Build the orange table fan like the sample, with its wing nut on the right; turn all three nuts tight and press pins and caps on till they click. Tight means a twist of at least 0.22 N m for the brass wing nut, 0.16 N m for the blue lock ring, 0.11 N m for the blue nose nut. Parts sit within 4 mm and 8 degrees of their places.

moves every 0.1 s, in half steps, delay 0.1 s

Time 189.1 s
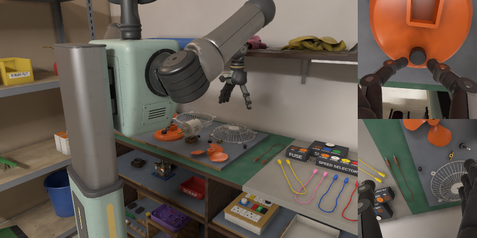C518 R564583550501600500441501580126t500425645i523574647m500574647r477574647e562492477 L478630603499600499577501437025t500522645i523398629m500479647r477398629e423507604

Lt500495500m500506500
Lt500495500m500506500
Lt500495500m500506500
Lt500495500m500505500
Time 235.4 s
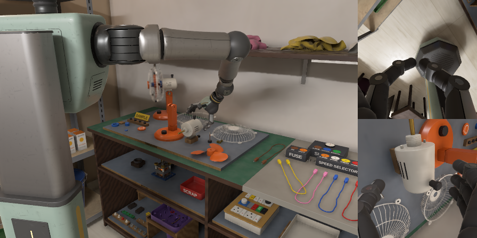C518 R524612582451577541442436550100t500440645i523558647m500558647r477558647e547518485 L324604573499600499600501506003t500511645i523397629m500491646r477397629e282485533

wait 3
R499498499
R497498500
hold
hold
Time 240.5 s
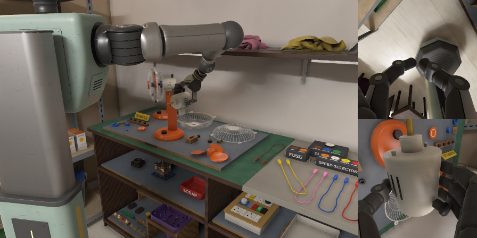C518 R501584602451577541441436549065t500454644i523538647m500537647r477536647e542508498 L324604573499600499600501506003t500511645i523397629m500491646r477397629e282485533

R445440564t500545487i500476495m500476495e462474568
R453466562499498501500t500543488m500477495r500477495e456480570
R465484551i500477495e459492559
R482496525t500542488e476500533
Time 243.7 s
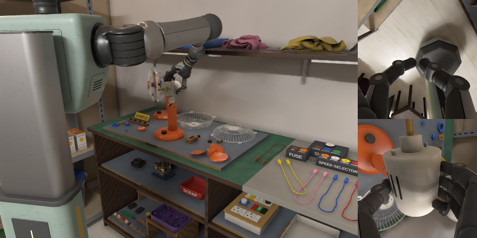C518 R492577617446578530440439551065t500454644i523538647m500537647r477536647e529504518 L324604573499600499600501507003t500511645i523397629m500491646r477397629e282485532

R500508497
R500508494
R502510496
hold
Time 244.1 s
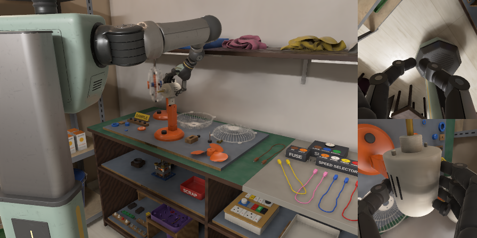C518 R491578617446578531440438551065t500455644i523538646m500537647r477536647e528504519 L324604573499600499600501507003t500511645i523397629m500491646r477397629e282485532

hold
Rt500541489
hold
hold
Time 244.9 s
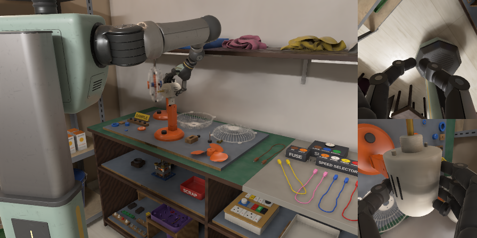C518 R492578618446578530440439551065t500455644i523539646m500538647r477537647e528504519 L324604573499600499600501507003t500511645i523397629m500491646r477397629e282485533

R499492496
R500492497
R500494497
R500498497
hold
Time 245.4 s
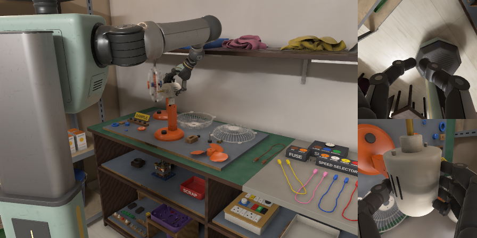C518 R492578618446578530440439552065t500455644i523539646m500538647r477537647e528504519 L324604573499600499600501507003t500511645i523397629m500491646r477397629e282485532

R499500496
hold
hold
R500498497
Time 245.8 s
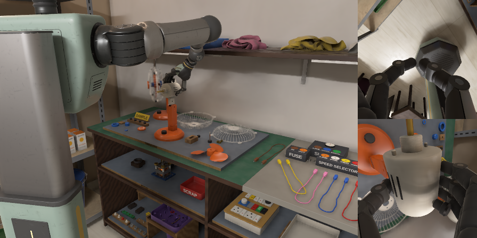C518 R491578618446578531440438551065t500455644i523539646m500538647r477537647e528504519 L324604573499600499600501507003t500511645i523397629m500491646r477397629e282485532

R500496497
R500494497
R500492497
hold
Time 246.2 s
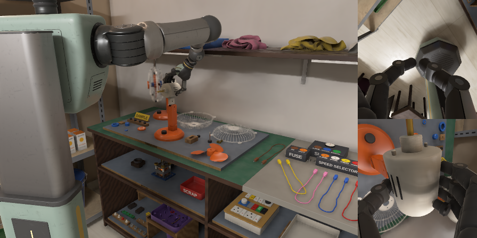C518 R491578618446578530440439552065t500455644i523539646m500538647r477537647e528504519 L324604573499600499600501506003t500511645i523397629m500491646r477397629e282485532

hold
R500496497
R500498497
R499500496
hold
R500500497
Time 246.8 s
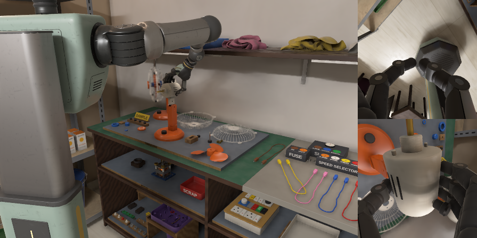C518 R491578618446578531440439551065t500455644i523539646m500538647r477537647e528504519 L324604573499600499600501507003t500511645i523397629m500491646r477397629e282485532

hold
hold
R500498497
R500496497
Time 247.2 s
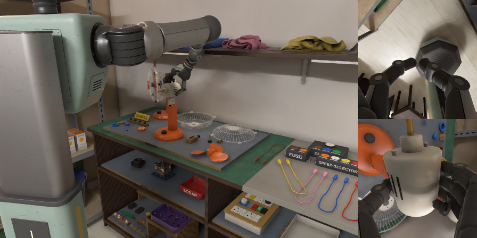C518 R491578618446578530440439552065t500455644i523539646m500538647r477537647e528504519 L324604573499600499600501506003t500511645i523397629m500491646r477397629e282485532

R500494497
R500490497
hold
R497492497
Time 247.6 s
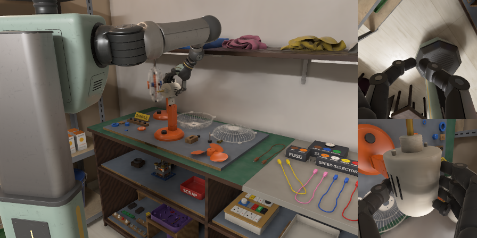C518 R491578618446578530440439552065t500455644i523539646m500538647r477537647e528504519 L324604573499600499600501506003t500511645i523397629m500491646r477397629e282485532

R499496496
R500500497
R500500497
hold
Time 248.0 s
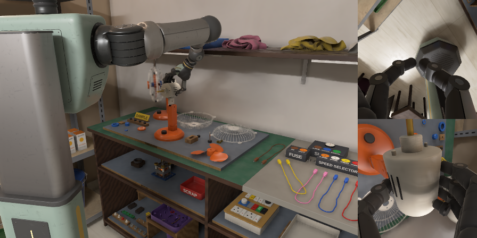C518 R491578618446578530440439551065t500455644i523539646m500538647r477537647e528504519 L324604573499600499600501507003t500511645i523397629m500491646r477397629e282485532

R500500497
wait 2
R500498497
R500496497
R502492496
hold
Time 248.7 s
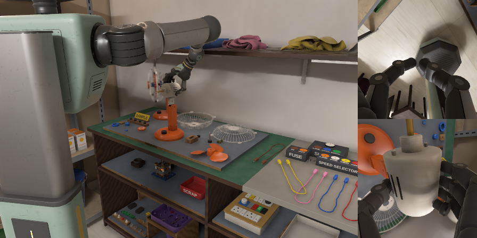C518 R491578618446578530440439552065t500455644i523539646m500538647r477537647e528504519 L324604573499600499600501507003t500511645i523397629m500491646r477397629e282485532

R503492494
R503492494
R503496494
R500498494
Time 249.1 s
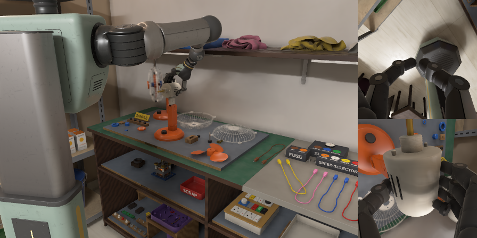C518 R492578618446578530440439552065t500455644i523539646m500538647r477537647e529504518 L324604573499600499600501507003t500511645i523397629m500491646r477397629e282485532

R499500496
hold
R500500497
hold
hold
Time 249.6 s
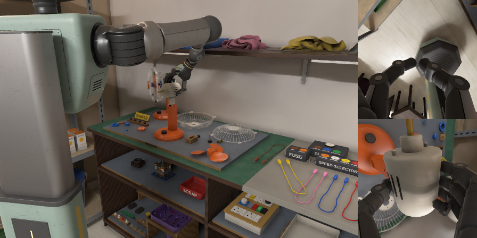C518 R492578618446578531440439551065t500455644i523539646m500538647r477537647e529504518 L324604573499600499600501507003t500511645i523397629m500491646r477397629e282485532

hold
R500496497
R502494496
R502492496
hold
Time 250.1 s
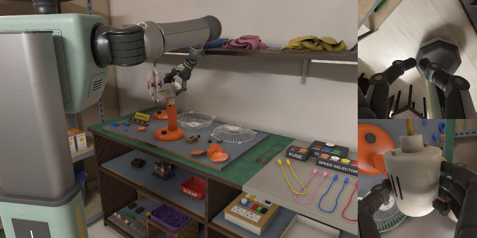C518 R492578617446578530440439552065t500455644i523539646m500538647r477537647e529504518 L324604573499600499600501507003t500511645i523397629m500491646r477397629e282485532

hold
R499496496
R499498496
R500500497
R500502497
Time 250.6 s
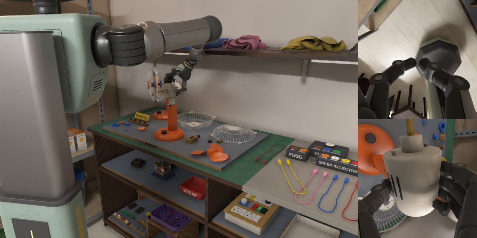C518 R492578617446578531440438551065t500455644i523539646m500538647r477537647e529504518 L324604573499600499600501507003t500511645i523397629m500491646r477397629e282485532

hold
Rt500540490r500477494
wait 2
R502498496
R502496496
R500494497
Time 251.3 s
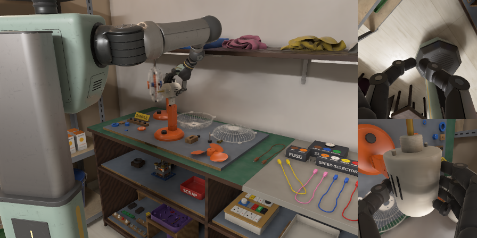C518 R492578617446578530440439551065t500455644i523539646m500538647r477537646e529504518 L324604573499600499600501507003t500511645i523397629m500491646r477397629e282485532

R500492497t500541490r500476494
R502492496
Rt500542489m500477495
R502496496t500543488i500476495
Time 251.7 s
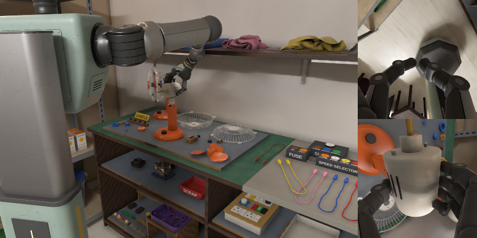C518 R492578617446578530440439552065t500454645i523538646m500537647r477536646e529504518 L324604573499600499600501507003t500511645i523397629m500491646r477397629e282485532

R500500497
hold
R499502496
hold
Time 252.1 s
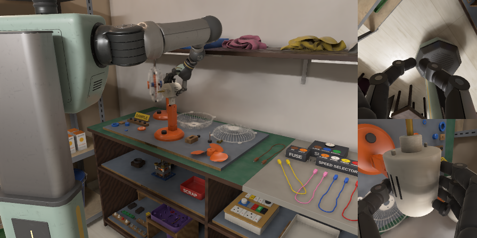C518 R492578617446578531440438551065t500454645i523538646m500537647r477536646e529504518 L324604573499600499600501507003t500511645i523397629m500491646r477397629e282485532

hold
R500498497
R500496497
R499494499
R497492500
R494492500
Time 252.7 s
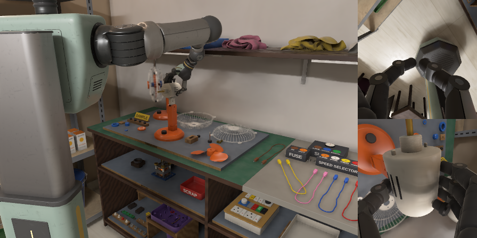C518 R492578617446578530440439552065t500454645i523538646m500537647r477536646e529504518 L324604573499600499600501506003t500511645i523397629m500491646r477397629e282485532

R494492500
R496494498
R499498499
R500500497
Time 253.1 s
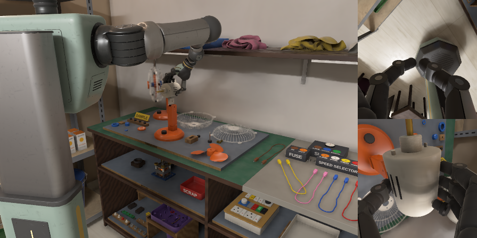C518 R491578618446578530440439551065t500454645i523538646m500537647r477536646e528504519 L324604573499600499600501507003t500511645i523397629m500491646r477397629e282485532

R500500497
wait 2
R502498496
R502496496
R502494496
R502492496
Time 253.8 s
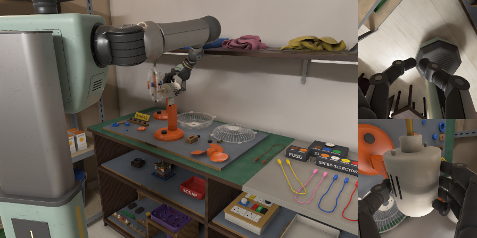C518 R491578618446578530440439552065t500454645i523538646m500537647r477536646e528504519 L324604573499600499600501507003t500511645i523397629m500491646r477397629e282485532

R503492494
R505492493
R505492493
R505494493
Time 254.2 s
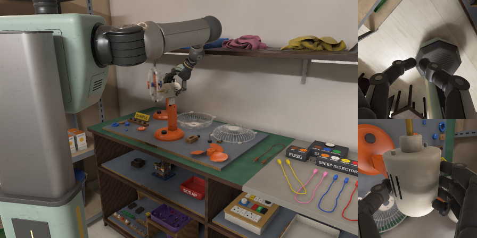C518 R492578617446578530440439552065t500454645i523538646m500537647r477536646e529504518 L324604573499600499600501507003t500511645i523397629m500491646r477397629e282485532

R502496493
R500500494
R500500497
R500502497
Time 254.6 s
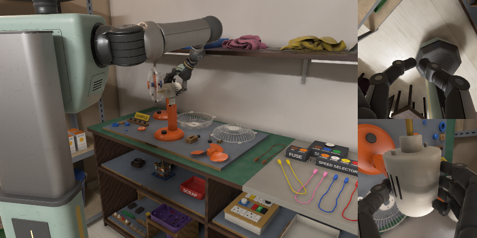C518 R492578617446578531440438551065t500454645i523538646m500537647r477536646e529505518 L324604573499600499600501507003t500511645i523397629m500491646r477397629e282485532

hold
hold
R499498499
R497496497
R496492498
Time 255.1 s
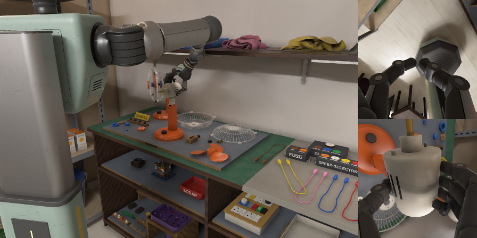C518 R492578617446578530440439552065t500454645i523538646m500537647r477536646e529504518 L324604573499600499600501506003t500511645i523397629m500491646r477397629e282485533

R497490500
R497490500
hold
hold
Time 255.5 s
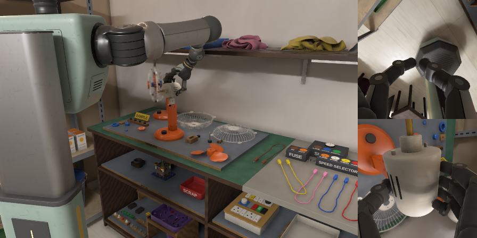C518 R492578618446579530440439552065t500454645i523538646m500537647r477536646e529504519 L324604573499600499600501506003t500511645i523397629m500491646r477397629e282485532

hold
hold
hold
R502498496508502506500e513510488
R500502494514504509500
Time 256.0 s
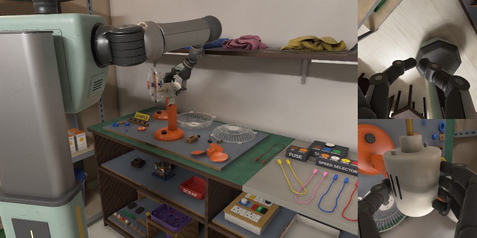C518 R491578618445578531440438551065t500454645i523538646m500537647r477536646e530505517 L324604573499600499600501507003t500511645i523397629m500491646r477397629e282485532

R503504492512502508500
R503504494
R499502499
R496502498
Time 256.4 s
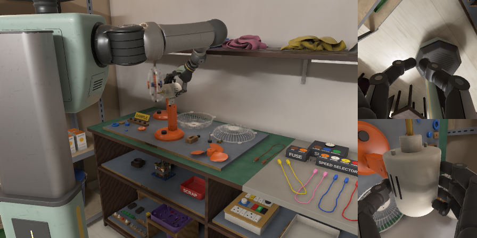C518 R492579617443573537444432547065t500454645i523538646m500537647r477536646e533508514 L324604573499600499600501506003t500511645i523397629m500491646r477397629e282485532

hold
hold
hold
R499500496
R499506496
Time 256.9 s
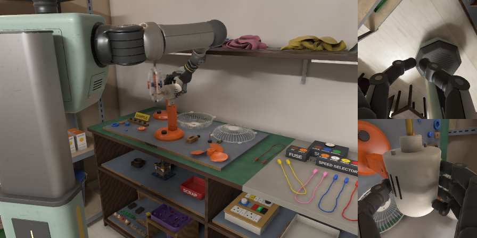C518 R492580617443573537444432548065t500454645i523538646m500537647r477536646e533508514 L324604573499600499600501506003t500511645i523397629m500491646r477397629e282485533

R499516499
R499522499
R499532496
R497540497
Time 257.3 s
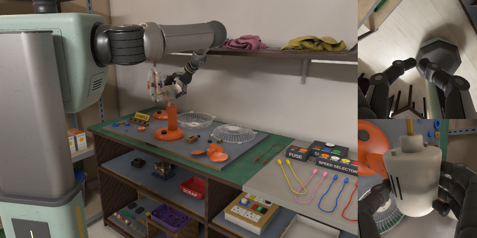C518 R492581617443573537444432547065t500455644i523539646m500538647r477536646e532509514 L324604572499600499600501506003t500511645i523397629m500491646r477397629e282485533

R497542497
R496542496
hold
R493540495
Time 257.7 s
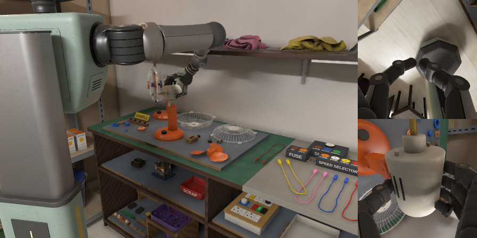C518 R493582618442572538445431547065t500458644i523542646m500541646r477539646e532510515 L324604572499600499600501506003t500511645i523397629m500491646r477397629e282485533

Rm500472495r500472495
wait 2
R492532494
R492526494
R493514495
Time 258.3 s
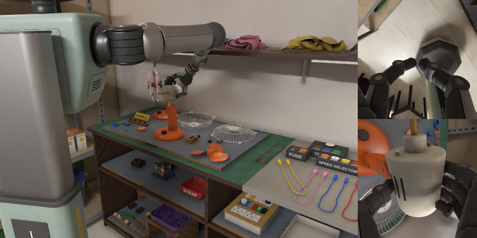C518 R493582618442572538445431548065t500458643i523542646m500541646r477540646e532510515 L324604572499600499600501506003t500511645i523397629m500491646r477397629e282485533

R493502495
R493496495501498499500
R495492494
Ri500475496m500476495r500475495
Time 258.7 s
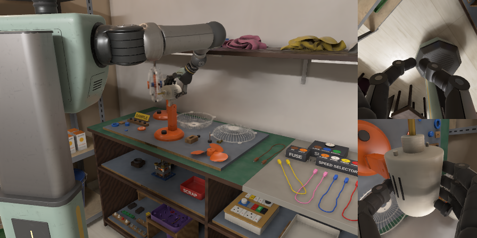C518 R492582618443573537444432548065t500456644i523540646m500539647r477538647e532509515 L324604573499600499600501507003t500511645i523397629m500491646r477397629e282485533

hold
Rt500541489i500477496r500477495
hold
hold
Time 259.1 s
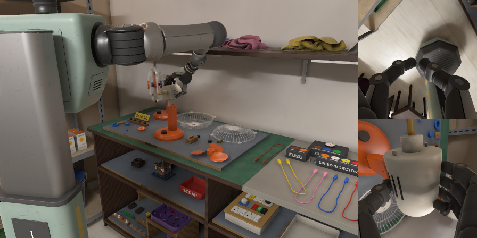C518 R492581618443573537444432548065t500455644i523539646m500538647r477537647e533509514 L324604573499600499600501507003t500511645i523397629m500491646r477397629e282485532

R499494496
R499492496
R499490496506500497500e502492496
R499488496512500492500
hold
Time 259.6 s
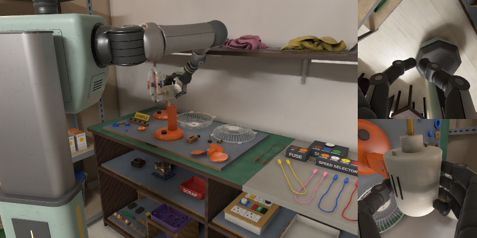C518 R492581617444573539443432546065t500455644i523539647m500538647r477537647e533508513 L324604573499600499600501506003t500511645i523397629m500491646r477397629e282485532

hold
hold
hold
R501498499
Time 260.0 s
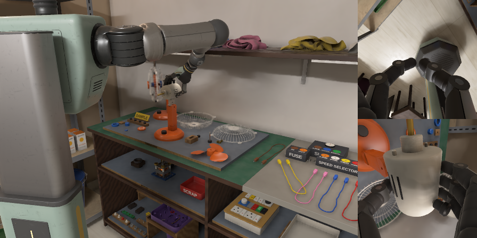C518 R492580617445573540441432544065t500455644i523539647m500538647r477537647e534508512 L324604573499600499600501507003t500511645i523397629m500491646r477397629e282486532

hold
R500500497
R500502497
R500502497
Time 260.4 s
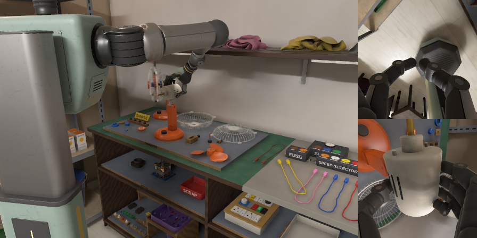C518 R492581617445573540441432544065t500455644i523539647m500538647r477537647e534508512 L324604573499600499600501506003t500511645i523397629m500491646r477397629e282486532

R500500497
hold
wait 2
R500498497
R500502497
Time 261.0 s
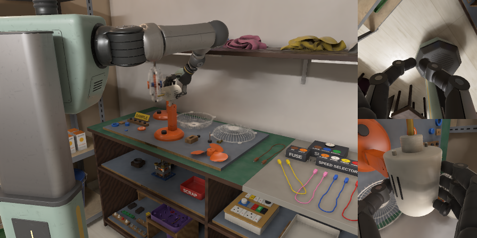C518 R492582618445573540441432544065t500455644i523539646m500538647r477537647e534509512 L324604573499600499600501507003t500511645i523397629m500491646r477397629e282486532

R499508496
R500512497
R500512497
R500508497
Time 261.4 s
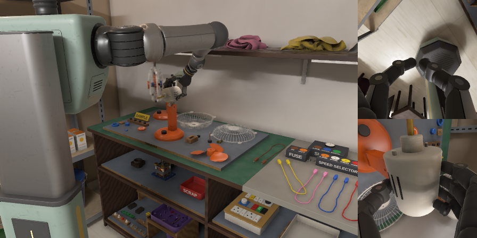C518 R492585617445574540441432544065t500455644i523539647m500538647r477537647e534510513 L324604573499600499600501507003t500511645i523397629m500491646r477397629e282486532

R499504496
R499502496
hold
R500500497
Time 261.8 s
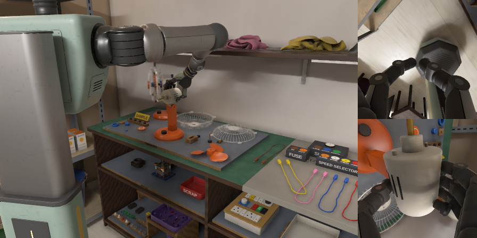C518 R492586617445573541441432544065t500455644i523539646m500538647r477537647e534511513 L324604573499600499600501506003t500511645i523397629m500491646r477397629e282486532

Rt500542488m500478496
hold
hold
R500498497
R500494497
R500494497503500500500
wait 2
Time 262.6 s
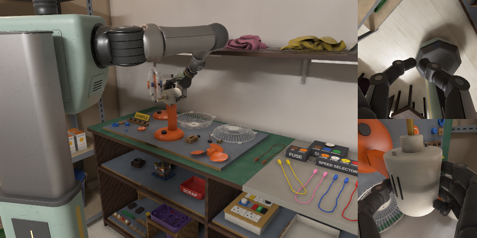C518 R492586617445573541441432544065t500455644i523539646m500538647r477537647e534511513 L324604573499600499600501506003t500511645i523397629m500491646r477397629e282486532

hold
hold
R500494497500500500500
R499496499t500522497i500488499m500489499r500488499
Rt500500499i500500501m500500501r500499500
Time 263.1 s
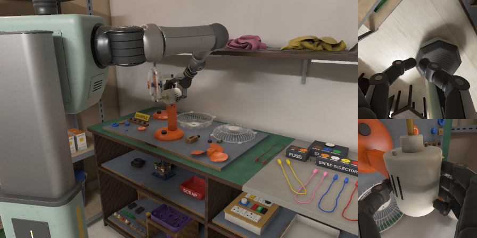C518 R492586617445573541441432544065t500455644i523539647m500538647r477537647e534511512 L324604573499600499600501507003t500511645i523397629m500491646r477397629e282486532

Rt500499500i500501500m500501500r500501500
hold
Rt500501501i500501500m500501500r500501500
Rt500501500i500501500m500502500r500502500
Rt500497500i500505500m500505500r500505500
Rt500493501i500509500m500510500r500511500
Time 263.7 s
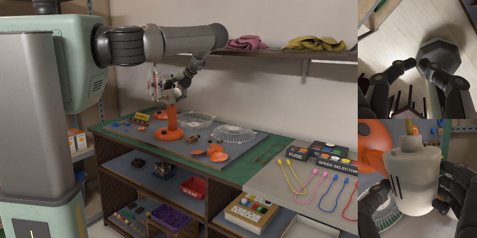C518 R492586618445573541442432544071t500452644i523541647m500540647r477539647e534511513 L324604573499600499600501507003t500511645i523397629m500491646r477397629e282486532

Rt500489501i500512500m500512500r500513500
Rt500488500i500513499m500513499r500514499
Rt500492500i500510499m500510499r500511499
Rt500497500i500506500
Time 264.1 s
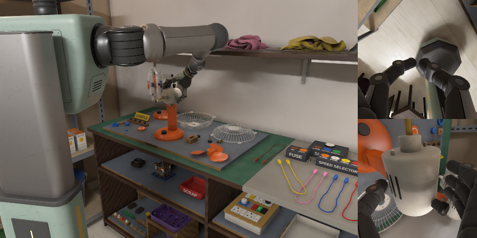C518 R492586618445573541441432544094t500442645i523554647m500553647r477553647e534511513 L324604573499600499600501507003t500511645i523397629m500491646r477397629e282486532

Ri500503500
hold
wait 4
R503494494
R509488489
